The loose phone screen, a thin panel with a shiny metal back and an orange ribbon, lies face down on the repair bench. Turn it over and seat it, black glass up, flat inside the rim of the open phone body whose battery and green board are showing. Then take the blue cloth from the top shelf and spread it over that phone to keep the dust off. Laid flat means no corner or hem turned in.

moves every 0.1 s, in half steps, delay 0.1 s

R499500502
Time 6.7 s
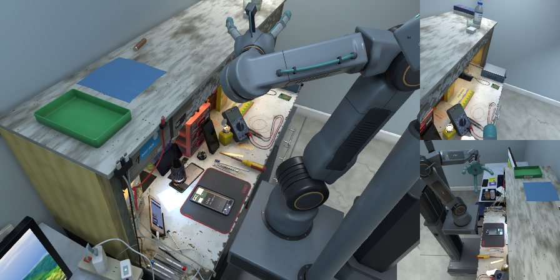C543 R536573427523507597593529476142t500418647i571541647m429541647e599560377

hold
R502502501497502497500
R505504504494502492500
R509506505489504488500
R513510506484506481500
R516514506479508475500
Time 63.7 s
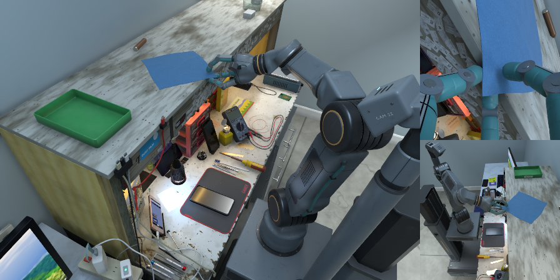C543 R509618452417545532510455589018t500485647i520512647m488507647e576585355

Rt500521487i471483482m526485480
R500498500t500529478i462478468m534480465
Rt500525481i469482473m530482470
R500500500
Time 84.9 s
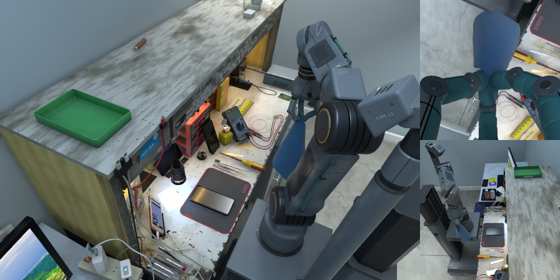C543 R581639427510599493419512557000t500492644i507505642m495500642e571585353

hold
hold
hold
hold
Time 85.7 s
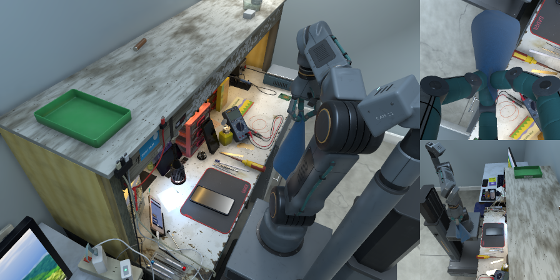C543 R581639427510599494419512557000t500492644i507505642m495500642e571585353

hold
hold
hold
hold
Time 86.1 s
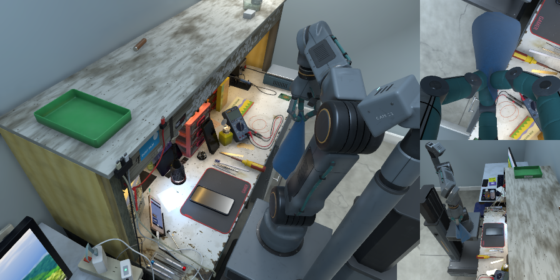C543 R581639427510599494419512557000t500492644i507505642m495500642e571585353

hold
hold
hold
hold
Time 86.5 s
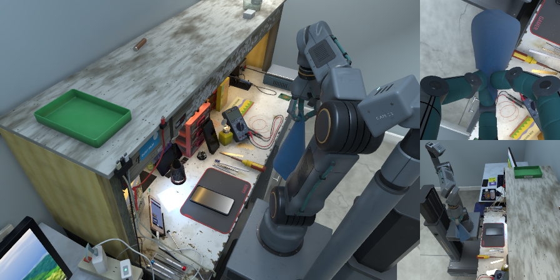C543 R581639427510599494419512557000t500492644i507505642m495500642e571585353

hold
R499500502
R499506502e500506503
R499516502e500516503
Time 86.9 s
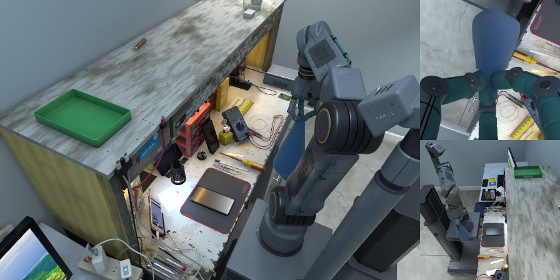C543 R581639427510599494419512557000t500492644i507505642m495500642e571585353

R499528502e500530503
R499542502e500542500
R499554502e500550500
R500564500e500554500
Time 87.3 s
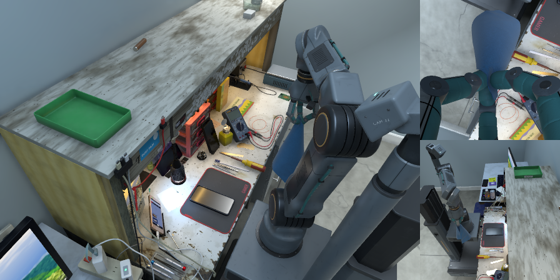C543 R581643427510599493419512557000t500492644i507505642m495500642e572589354

R500566500e500556500
R500562500e500558500
R499560502e500558500
R499558502e500558500
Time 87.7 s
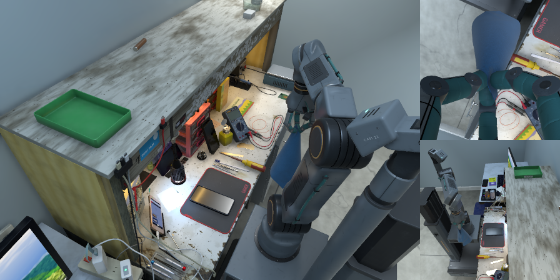C543 R581651427510599493419512557000t500492644i507505642m495500642e571597353

R499556502e502558501
R500556500e500558500
R500558500e500558500
R500556500e500558500
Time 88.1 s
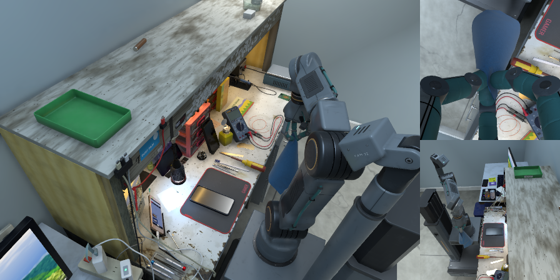C543 R581661427510599493419512557000t500492644i507505642m495500642e572606353

R499556502e500558503
R499556502e500558503
R499556502e500558503
R500558500e500558500
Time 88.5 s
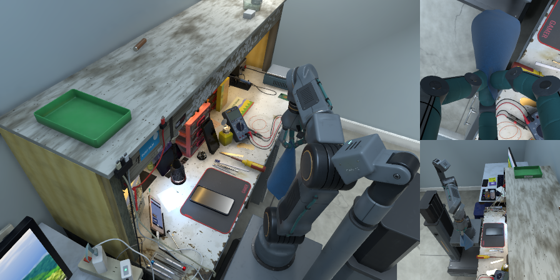C543 R581670427510599493419512557000t500492644i507505642m495500642e572615353

R500558500e500558500
R500556500e500558500
R499556502e500558503
R499556502e500558503
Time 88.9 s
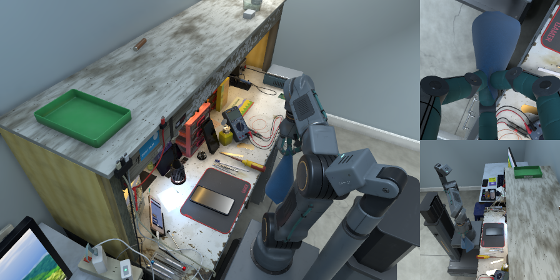C543 R581679427510599493419512557000t500492644i507505642m495500642e572624353

R499558502e500558503
R500558500e500558500
R500558500e500558500
R500556500e500558500
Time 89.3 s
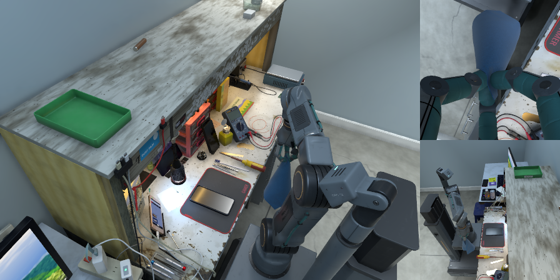C543 R581688427510599493419512557000t500492644i507505642m495500642e572633353

R499552502e500558503
R499546502e500558503
R499538502e500550503
R500526500e500536503
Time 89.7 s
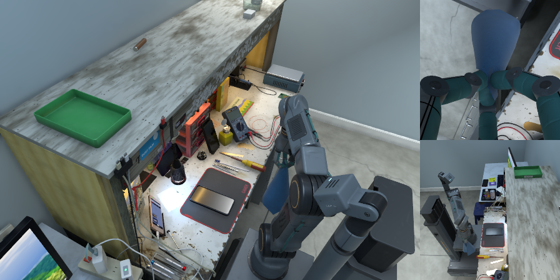C543 R581696427510599494419512557000t500492644i507505642m495500642e572642353

hold
hold
hold
hold
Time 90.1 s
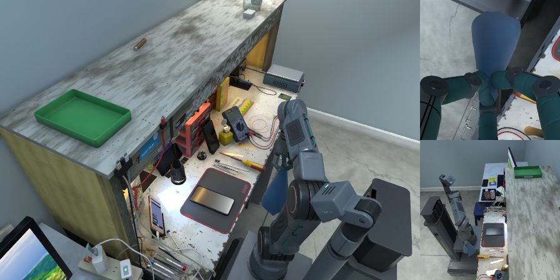C543 R581699427510599493419512557000t500492644i507505642m495500642e572646354

hold
R490502502497496497500
R482504503497494495500
R461508506492486488500
